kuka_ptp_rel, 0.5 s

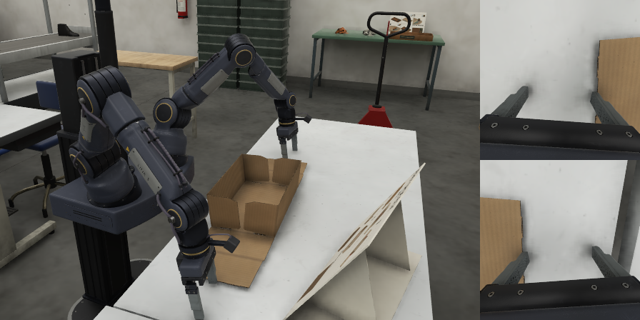R joints 16 37 -9 90 -13 39 152, 516 -383 15, 16 3 -99, 23 -97 1, 105. L joints 1 42 -57 93 40 44 107, 433 495 15, 16 0 -99, -4 -100 -1, 105. Torso joints 443. Base. Camera 879 -1022 684, -37 83 -41, 91 41 1

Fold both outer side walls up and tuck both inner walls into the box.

R: PTP_REL {A1 17.76, A2 -6.76, A3 16.06, A4 12.85, A5 10.38, A6 -20.72, A7 -16.44}
R: GRIP(106.4)
L: PTP_REL {A1 14.38, A2 -13.22, A3 17.36, A4 11.51, A5 19.68, A6 -12.64, A7 -28.33}
L: GRIP(105.6)
